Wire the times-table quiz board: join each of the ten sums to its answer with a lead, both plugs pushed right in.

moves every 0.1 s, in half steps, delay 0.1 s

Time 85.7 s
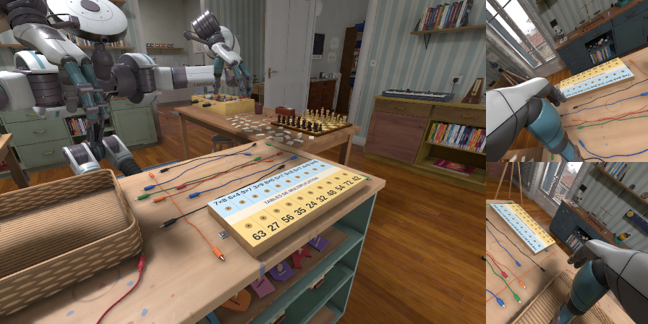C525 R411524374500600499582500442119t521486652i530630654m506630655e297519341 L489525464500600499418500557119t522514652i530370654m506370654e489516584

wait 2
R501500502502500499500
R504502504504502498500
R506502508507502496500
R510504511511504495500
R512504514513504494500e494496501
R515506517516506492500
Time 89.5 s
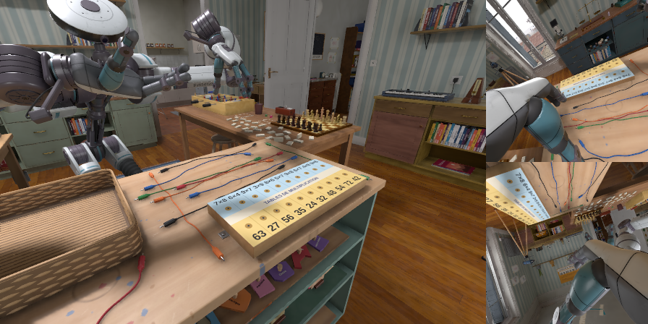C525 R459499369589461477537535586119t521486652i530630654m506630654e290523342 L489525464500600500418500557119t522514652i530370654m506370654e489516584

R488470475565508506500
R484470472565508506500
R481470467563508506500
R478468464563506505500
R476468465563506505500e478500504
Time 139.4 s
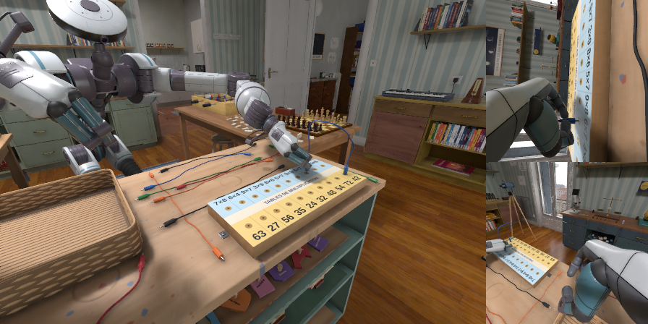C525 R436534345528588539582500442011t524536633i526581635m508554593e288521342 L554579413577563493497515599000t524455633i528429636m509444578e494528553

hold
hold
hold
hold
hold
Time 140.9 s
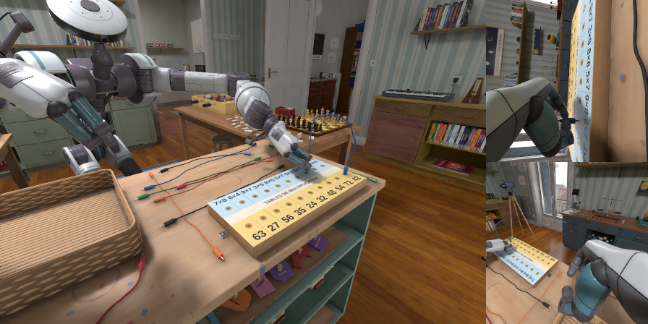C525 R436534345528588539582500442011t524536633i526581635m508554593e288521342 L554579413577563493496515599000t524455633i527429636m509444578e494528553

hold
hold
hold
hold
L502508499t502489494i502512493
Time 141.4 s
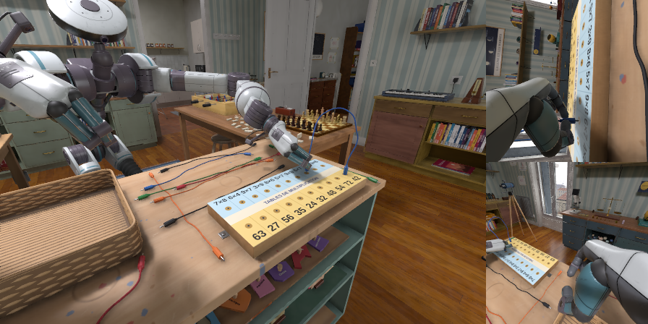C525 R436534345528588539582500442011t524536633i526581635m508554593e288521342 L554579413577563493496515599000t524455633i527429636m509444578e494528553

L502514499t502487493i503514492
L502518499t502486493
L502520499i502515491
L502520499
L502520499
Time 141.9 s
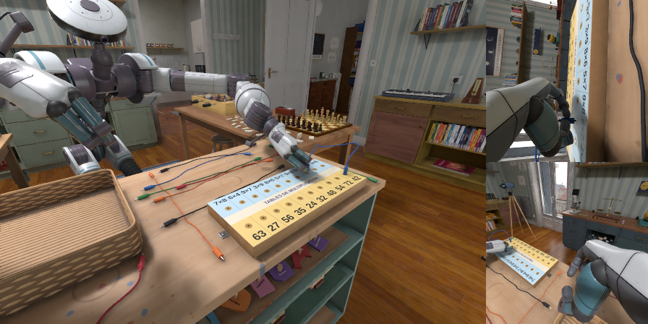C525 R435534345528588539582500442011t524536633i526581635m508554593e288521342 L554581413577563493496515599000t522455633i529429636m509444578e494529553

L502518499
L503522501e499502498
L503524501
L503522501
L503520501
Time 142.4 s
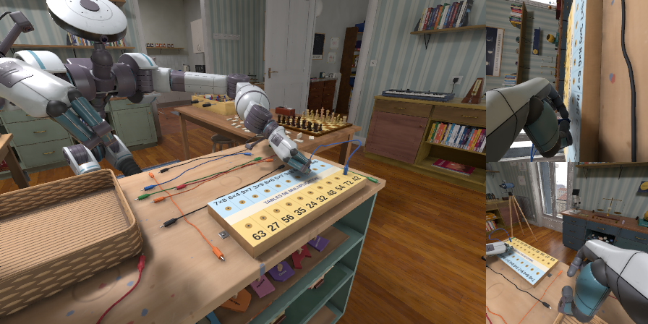C525 R435534345528588539582500442011t524536633i526581635m508554593e288520342 L554584413577563493497515599000t521455633i527429636m509444578e494530553

Lt507486494
L504518498501500502500
hold
hold
L504514500
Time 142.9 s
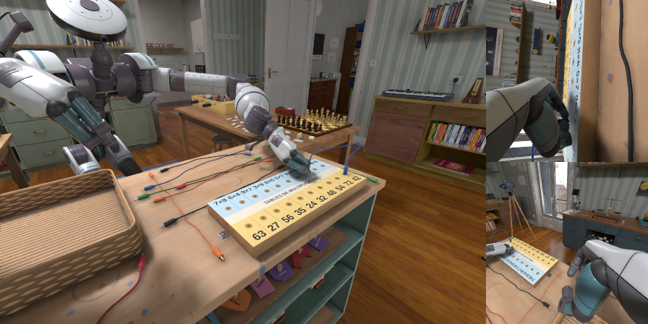C525 R435534345528588539582500442011t524536633i526581635m508554593e288520343 L554584413577563493496515599000t521455633i527429636m509444578e494530552

hold
hold
hold
hold
hold
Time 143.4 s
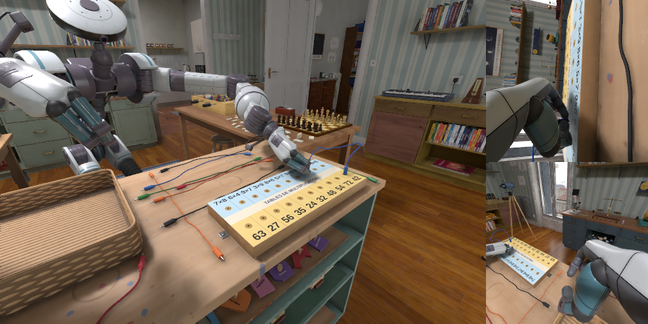C525 R435534345528588539582500442011t524536633i526581635m508554593e288520343 L554584413577563493497515599000t521455633i527429636m509444578e494530553

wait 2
L504506498t507487495i503514492
L504496500t503494498i501507497
L506486499t499500500i499500500
L509476500t498501500i498499500
L513464500t498501500i499498500
L513460500t498501500
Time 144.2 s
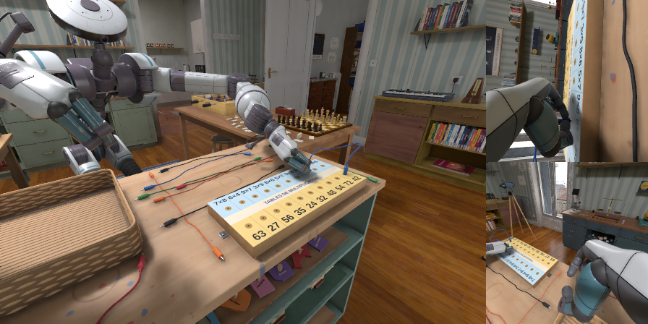C525 R436535345528588539582500442011t524536633i526581635m508554593e288520342 L555582413577564494497514599000t522456633i527429636m509444578e494528553

L509470500t499502499i500497499
Lt500504499i500496499m500500501
Lt502503500m500501506
Lm500502509
Lt502500501m500501510
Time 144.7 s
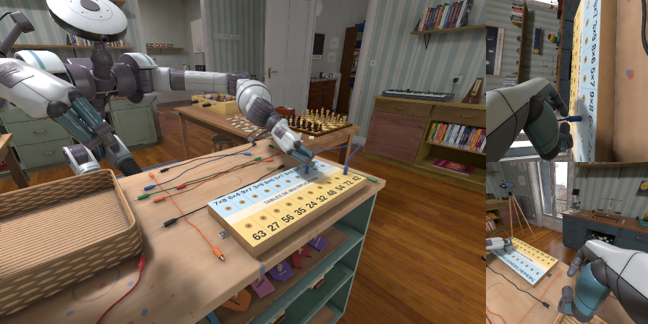C525 R436535345528588539582500442011t524536633i526581635m508554593e288520342 L557577413577564493496515599005t522460633i527424636m509445582e494526553

Lt502495501i500504500m500500509
Lt501494500i500505500
L500502500i500505500
Lt500496500i500505500
Lt500497500i501505500
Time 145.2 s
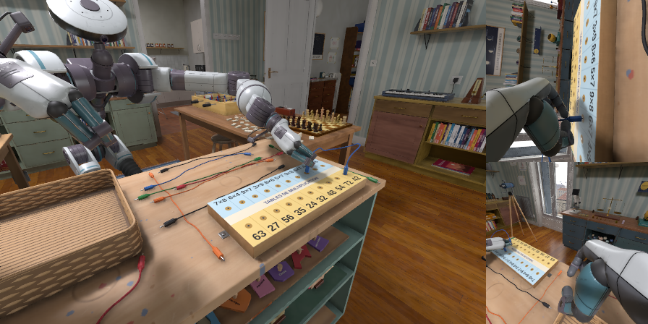C525 R436534345528588539582500442011t524536633i526581635m508554593e288520343 L556577413577564493496515599000t524455633i527429636m509446592e494526553

Lt501502500i501505500
Lt501498498i501504498
Lt502491496i502509495m500500497
Lt502485493i502513492m500501496
Lt502484492i502513492
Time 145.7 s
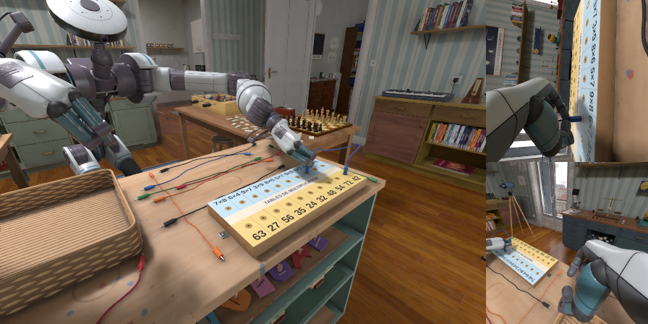C525 R436534345528588539582500442011t524536633i526581635m508554593e288520343 L557577413577564493496515599000t524454633i528433635m509446591e494526553

Li503513492m500500496
Lm500500496
L500506500i500514492m500500496
L500506500m500500496
L500512500
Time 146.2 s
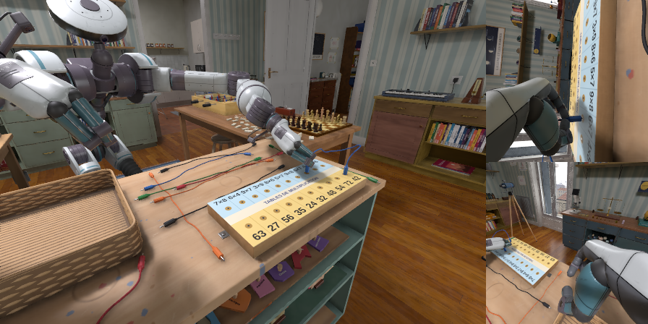C525 R436534345528588539582500442011t524536633i526581635m508554593e288520342 L557577413577563493496515599000t523453633i528433635m509446585e494526553

L500518500m500500496
L500526500
L501530502
L502532504m500499498
L504528503
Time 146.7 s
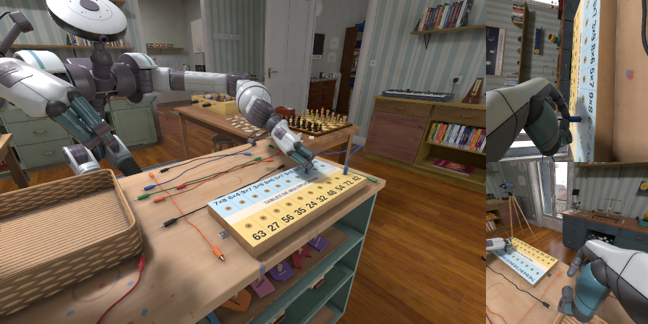C525 R435534345528588539582500442011t524536633i526581635m508554593e288520343 L556579412577563493497515599000t522453633i530433635m509446580e494528552

hold
hold
hold
L502518504t504488494i500512493m500499501e501498497
L501512502t503497498i499503497m500500506e501492502
L501504502t503508500i499491500m500501511
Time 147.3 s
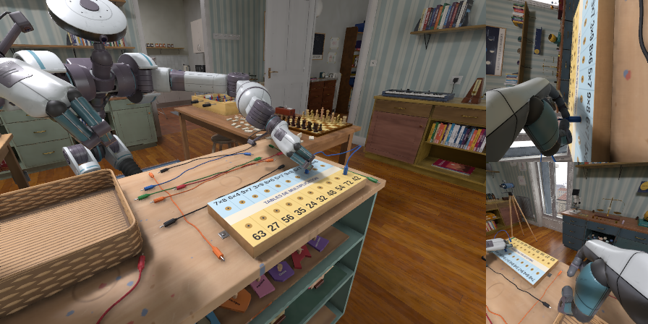C525 R435534345528588539582500442011t524536633i526581635m508554593e288520342 L556579412577563493497515599000t522453633i528433635m509445580e494527552

L500498500t502512502i498487501m500499509
Lt502513502i498486501m500500508
L497494499t500507501i498492501
L489482501t500502499i499498500
L480464501t500499499i500501500
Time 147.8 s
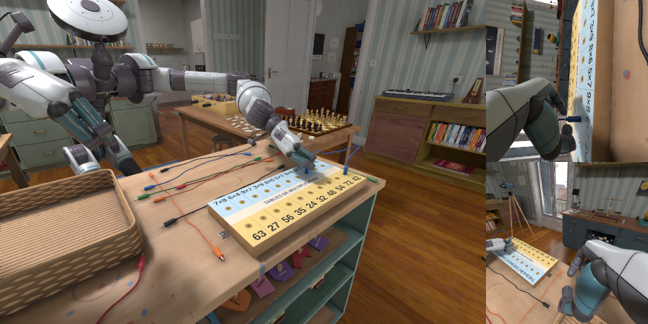C525 R436534345528588539582500442011t524536633i526581635m508554593e288521342 L556578412577564493496515599013t524465634i526418635m509446592e494526553

L479438502
L480418501499500503500e502450504
L471398492500494518500
L455392482502488535500
L421416463502484548500
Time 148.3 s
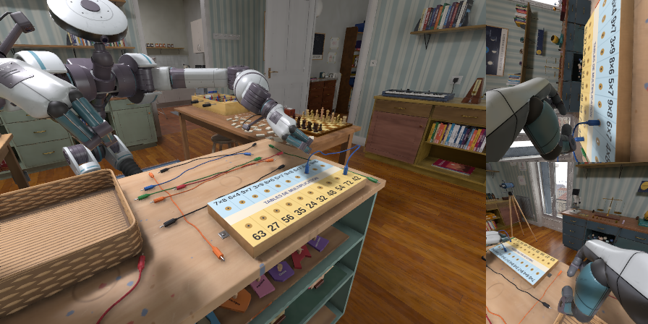C525 R436534345528588539582500442011t524536633i526581635m508554593e288521342 L550560412573569495493515599011t524464633i526420635m509446592e495513552

L394452452500482554500e498454443
L377484445496482555500e498476438
L375496446494480556500e498488441
L376508448492480555500e498506447
L376512448489480555500e498516452
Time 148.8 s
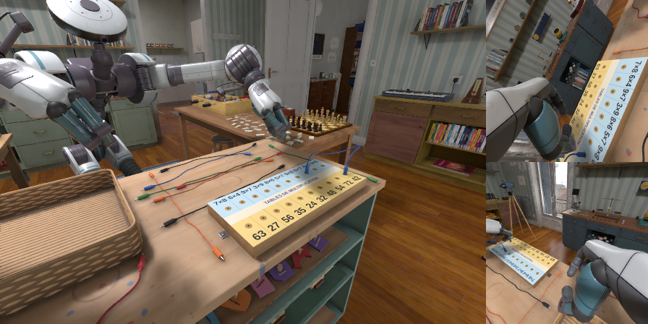C525 R436534345528588539582500442011t524536633i526581635m508554593e288520342 L521552400535594501472510596011t524464633i526420635m509446592e494507538

L379520449486480554500e498524456
L379520449486480552500e498534465
L381528449483478551500e498544470
L381536449481478552500e498554474
L385544448477478552500e497566481
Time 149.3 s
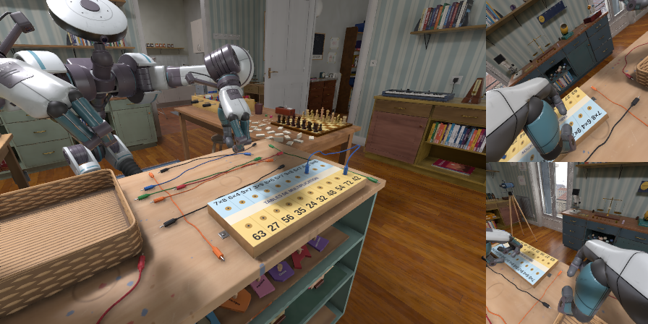C525 R436534345528588539582500442011t524536633i526581635m508554593e288520342 L488558387492599491452504588011t524464633i526420635m509446592e494516529

L389554448476476550500e496582482
L399570450472476547500e491600487
L412586452471476546500e487610491
L437592462474480537500
L459588471480484528500
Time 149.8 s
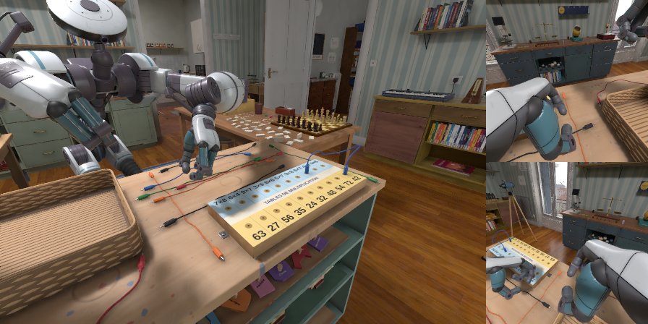C525 R436534345528588539582500442011t524536633i526581635m508554593e288520342 L462573373458584465435499576011t524464633i526420635m509446592e491540526

L479572481487492515500
L489558487
L498530492
hold
L502500499
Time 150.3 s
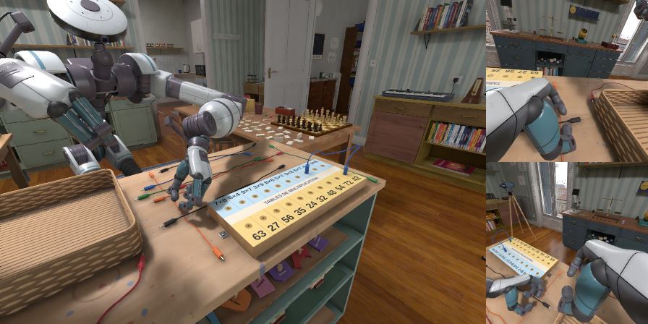C525 R436534345528588539582500442011t524536633i526581635m508554593e288520342 L457587369452577457432498573011t524464633i526420635m509446592e488551525

hold
hold
L496506479500498500500e496500479
L491514460e490504462
L486522458500498500500e488510457
L488526470
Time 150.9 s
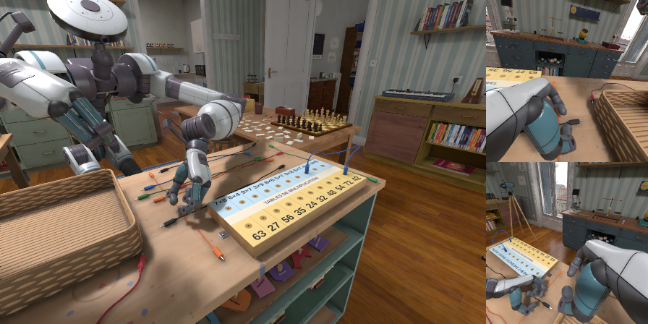C525 R436534345528588539582500442011t524536633i526581635m508554593e288520343 L456589364452576457431498572011t524464633i526420635m509446592e487552519

L489524483
L493518490
L496510496
hold
hold
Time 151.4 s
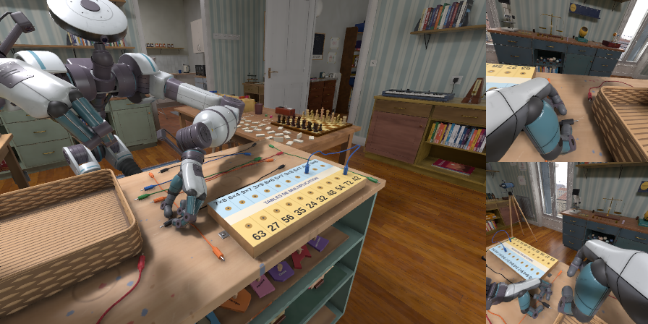C525 R436534345528588539582500442011t524536633i526581635m508554593e288520342 L454593361452577457431498572011t524464633i526420635m509446592e485554517

hold
hold
L500504500
L500508500
L500510500
L500510500
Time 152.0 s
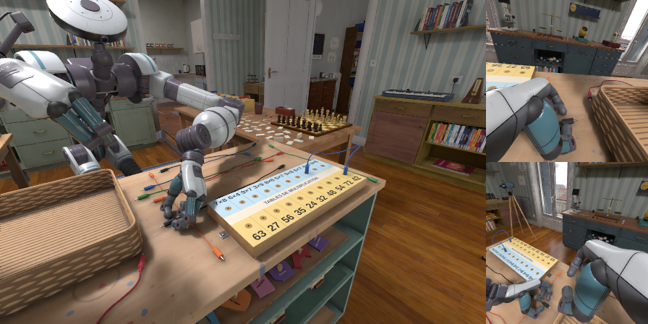C525 R436535345528588539582500442011t524536633i526581635m508554593e288520342 L454595361453577457431498572011t524464633i526420635m509446592e485555517

L500508500
L500500500
hold
Lm499500501
hold
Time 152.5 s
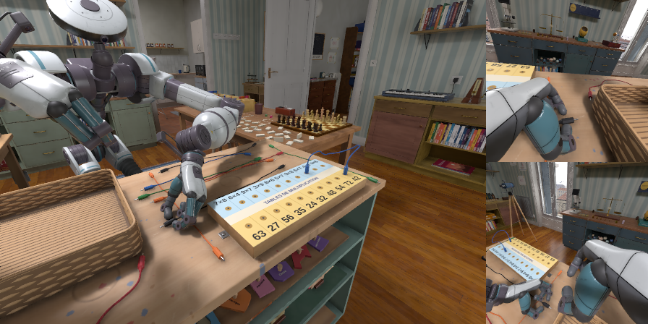C525 R436535345528588539582500442011t524536633i526581635m508554593e288520342 L454595361453577457431498572011t524464633i526420635m509446593e485556517

hold
hold
hold
hold
Lm501500500
Lt500497500i500504500
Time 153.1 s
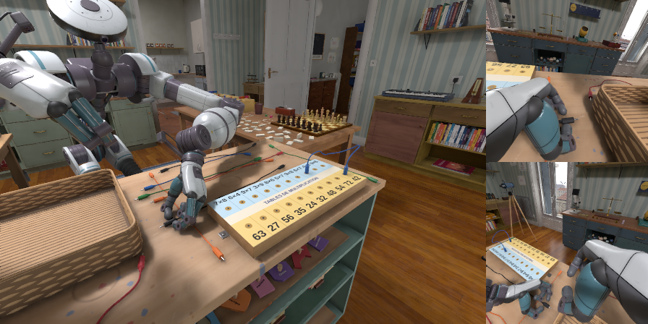C525 R436534345528588539582500442011t524536633i526581635m508554593e288520342 L454595361453577456430498572011t524464633i526420635m508446593e485556517

Lt500496500i500505500
Lt500496500i501505500
Li501505500
Lt500498500i501505500
Lt500498500i500505500
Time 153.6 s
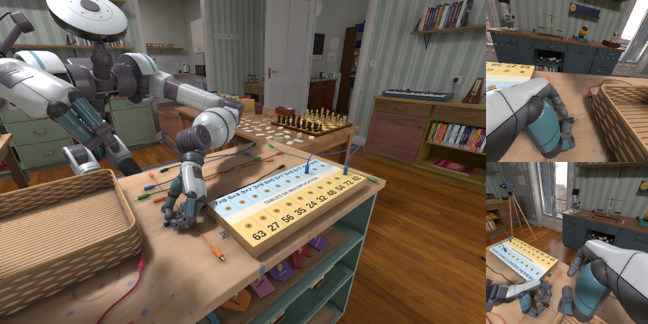C525 R436534345528588539582500442011t524536633i526581635m508554593e288520342 L454595361453577457431498572003t524460633i527427635m509446593e485556517

Lt500497500i500505500
Lt500496500i500505500
Lt500496500i500501500
Lt501497498i501503498m500500499
Lt501493497i502507496m500500496
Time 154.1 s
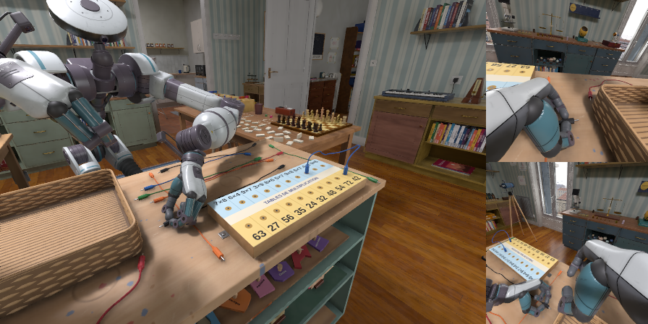C525 R436534345528588539582500442011t524536633i526581635m508554593e288520342 L454595361453577457431498572000t524457634i527430636m509446593e485555517

Lt501490495i502511494
Lm500500496
Lm500500496
Li502510495m500500496
Lt501494497i501507496m500500496
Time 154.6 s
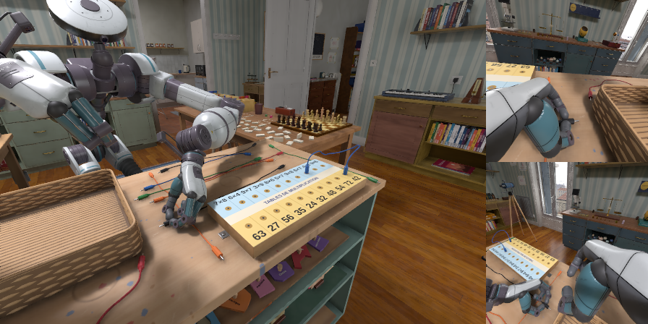C525 R436534345528588539582500442011t524536633i526581635m508554593e288520342 L454595361453577457431498572000t524457633i527431636m509445587e485556517

Lt501496498i501506497m500500496
Lm500500496
Lm500500496
Lm500500496
hold
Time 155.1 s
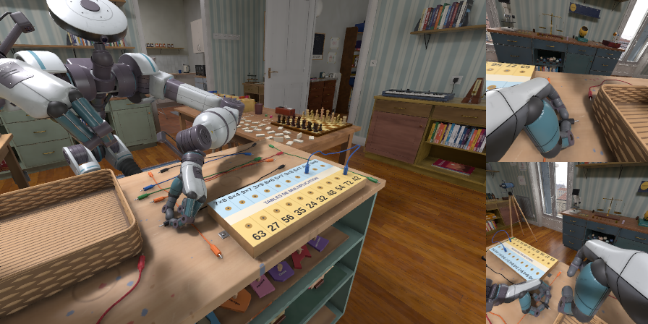C525 R436534345528588539582500442011t524536633i526581635m508554593e288520342 L454595361453577457431498572000t524457633i527431636m509445581e485556517

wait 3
Lm500499499
L498492501
L497472504
L494450510499500498500
L487430520502502495500e515458508
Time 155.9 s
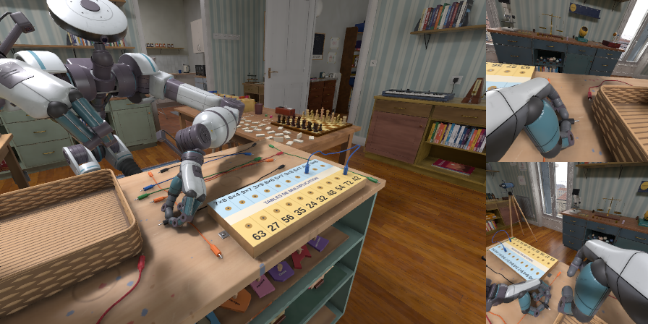C525 R436535345528588539582500442011t524536633i526581635m508554593e288520342 L454591361453577456430498572000t524457633i527431636m509444579e486554518

L477418534507504492500e519442511
L468406547510508488500t501495498e522426513
L458408559513510485500t501494498i501507497e521422516
L452412566513512482500t501493497i502508496e520420517
L449418572516512483500t501492497e516422519
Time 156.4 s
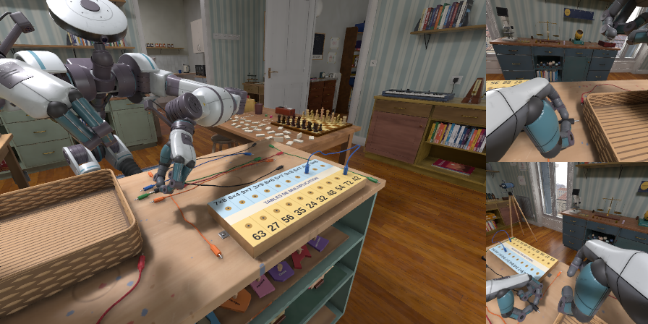C525 R436535345528588539582500442011t524536633i526581635m508554593e288520342 L447571372458583463434500575000t524457633i527431636m509444579e491537521

L446424576516512483500t501490496i502509495e513422518
L443428579515512481500i501510494e511424517
L444432581513510482500e508426516
L446434585513510482500e507428519
L453436590513512482500t502490495e503424525
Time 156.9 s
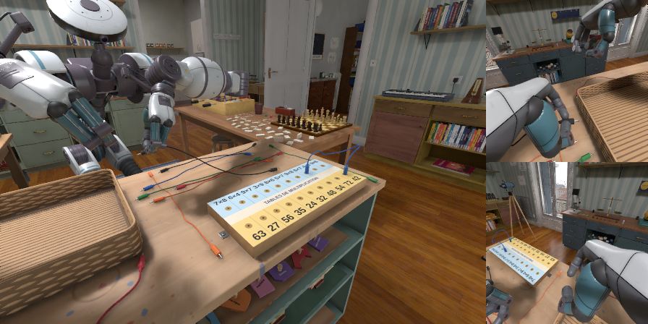C525 R436535345528588539582500442011t524536633i526581635m508554593e288521342 L434553392469592476440501580000t524457633i527431636m509444579e493519526

L466440597513512482500
L483446605513512482500
L502460608513510482500
L524468607513510480500e502458586
L544480603513510480500e501470600
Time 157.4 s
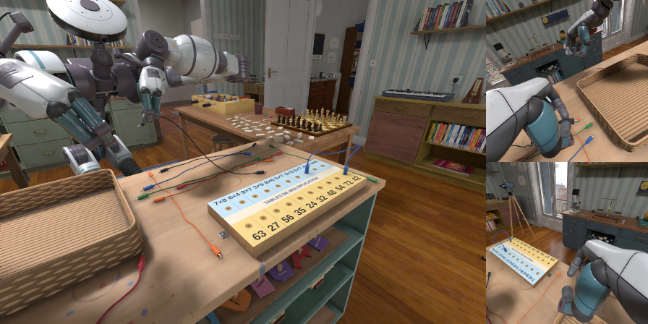C525 R436534345528588539582500442011t524536633i526581635m508554593e288520342 L429540417483598487448503585000t524457633i527431636m509444579e494506541

L561492597513510480500e497480611
L574500591512510483500e492496614
L584508583511510481500e487506609
L587516577511510481500t502491496i502509495e484510608
L590520569510510479500t502492497i502508496
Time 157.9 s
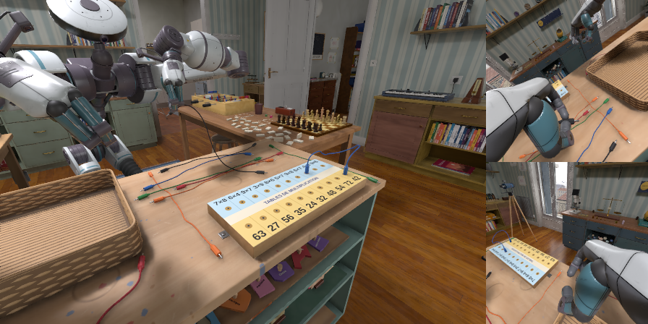C525 R436534345528588539582500442011t524536633i526581635m508554593e288520342 L444539439497600495455503589000t524457633i527431636m509444579e493504563

L594520563508510480500t502491496i502509495
L595524560508508480500i502510494
L597526557508508480500t501490496e474516582
L598526554507508479500
L600528549507510479500
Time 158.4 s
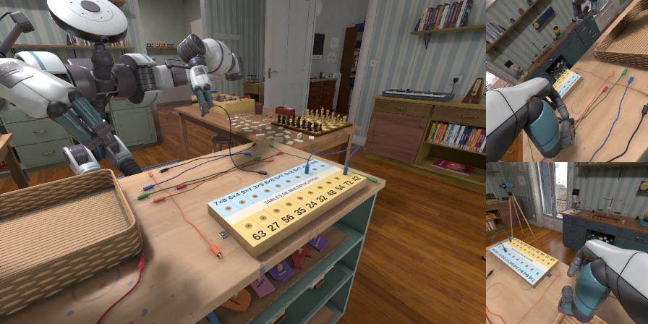C525 R436534345528588539582500442011t524536633i526581635m508554593e288520342 L471545456516599502464504593000t524457633i528431636m509444579e486510591

L603530545507508479500
L606528539505508479500
L608526533505508479500e478514546
L608526525505510478500e483508533
L610524510505510478500
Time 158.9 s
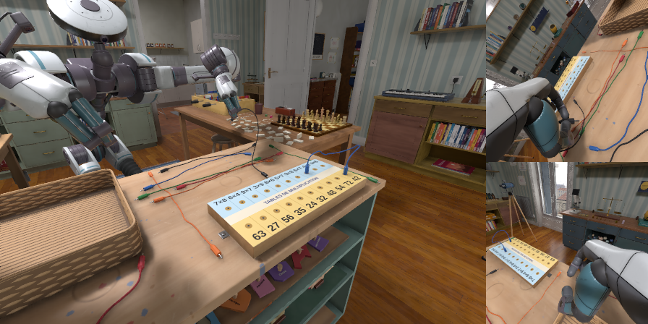C525 R436534345528588539582500442011t524536633i526581635m508554593e288520342 L498552467533594505472504596000t524457633i528431636m509444579e480514603

L610522492503508479500
L608518471503508479500
L597514448503508479500e525506452
L583506423502510477500e533502428
L565500405502510477500e537502417
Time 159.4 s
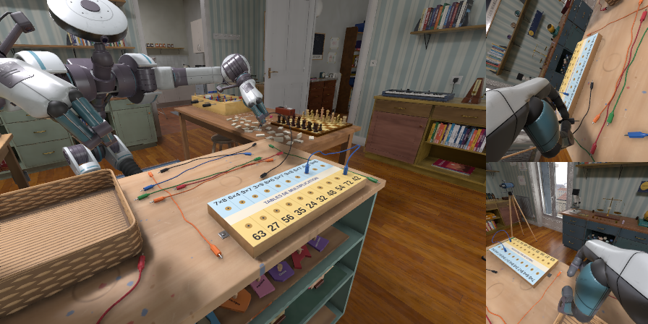C525 R436534345528588539582500442011t524536633i526581635m508554593e288520342 L526556461550587505480505598000t524456633i528431636m509444579e484516595

L550496393502508477500e538504405
L540494387500508478500e535504395
L533492381499508476500e530504398
L529498383499510476500e525508394
L528502381499510476500e521510394
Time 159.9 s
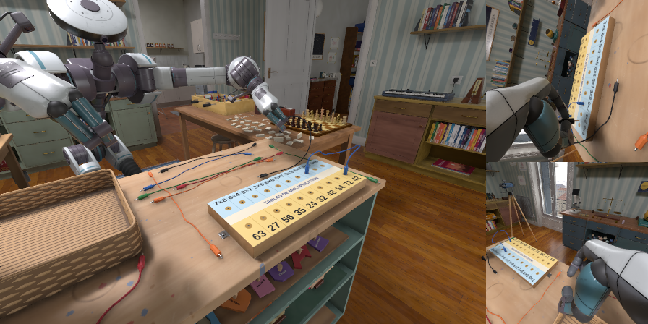C525 R436534345528588539582500442011t524536633i526581635m508554593e288520342 L538555435565576503489507599000t524456633i528431636m509444579e492517570

L530510385498508479500e516516401
L527524388497508481500e511522401
L521550407499506485500e506534417
L513576436497504490500e501546444
L505590464e498552465
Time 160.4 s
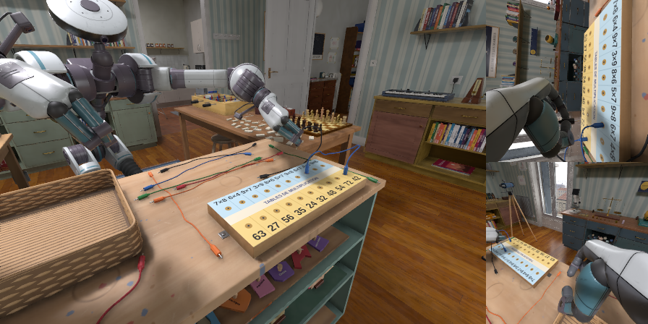C525 R436535345528588539582500442011t524536633i526581635m508554593e288520342 L546562409576565499496507600000t524456633i528431636m509444579e495523548

L502582481
L499558489t502491496i501509494
L497528495t502494497i501507496
Lt501496498i500505497
hold
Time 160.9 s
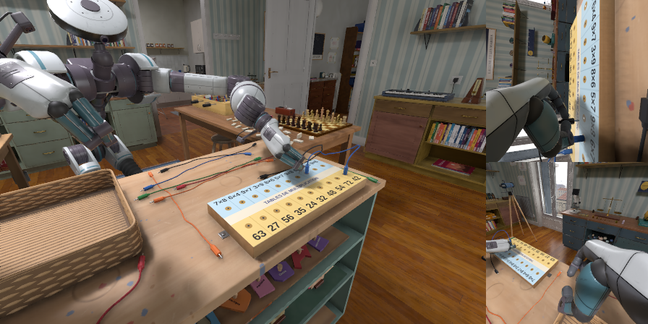C525 R436535345528588539582500442011t524536633i526581635m508554593e288520342 L547577406577564498496508600000t524457633i527431636m509444579e494531546

hold
Li501505497
hold
hold
L500500500
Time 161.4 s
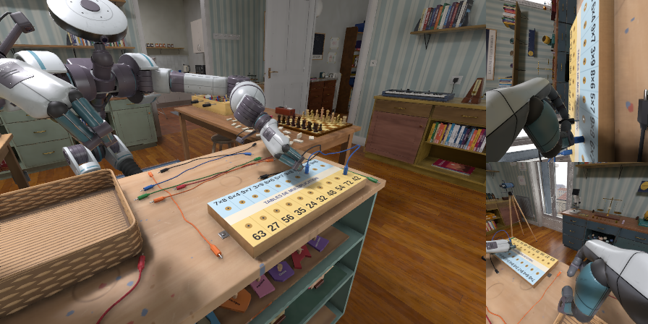C525 R436535345528588539582500442011t524536633i526581635m508554593e288520342 L546576406577564497496509600000t524457633i527431636m509444579e494531546

hold
hold
hold
hold
hold
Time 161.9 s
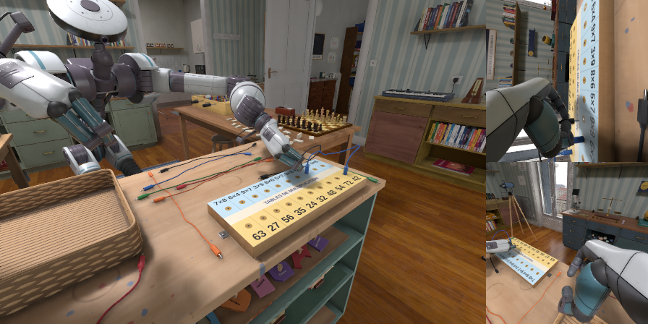C525 R436535345528588539582500442011t524536633i526581635m508554593e288520342 L546576406577564497496509600000t524457633i527431636m509444579e494531546

hold
L500502500
L499506498
L497510499
L497510499
L497510499
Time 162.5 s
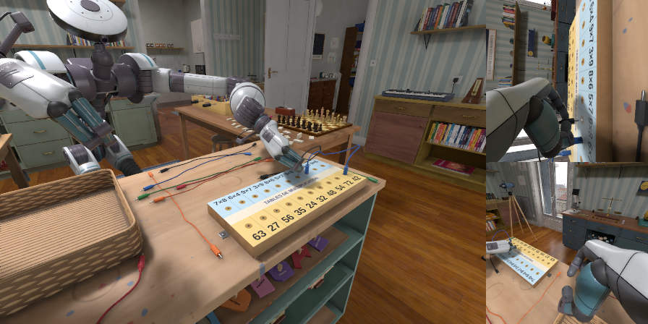C525 R436535345528588539582500442011t524536633i526581635m508554593e288520342 L546578405577564497496509600000t524457633i527431636m509444579e494532546

L499510498
L497510499
L495508503
L495506503
hold
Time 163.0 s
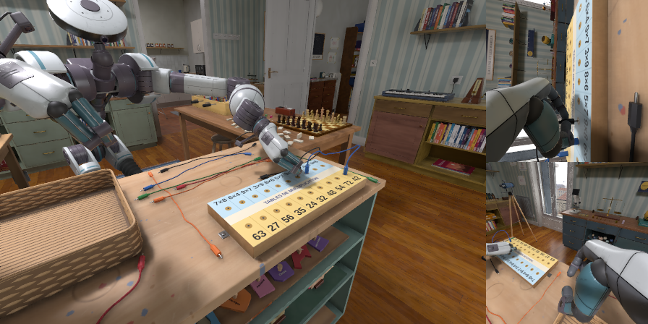C525 R436534345528588539582500442011t524536633i526581635m508554593e288520342 L545580405577564497496509600000t524457633i527431636m509444579e494533546

Lt501495498i501506497
Lt501494497i501507496
Lt501493497i501508495
L500502500t502491497i502509495
Lt502491496i502510494
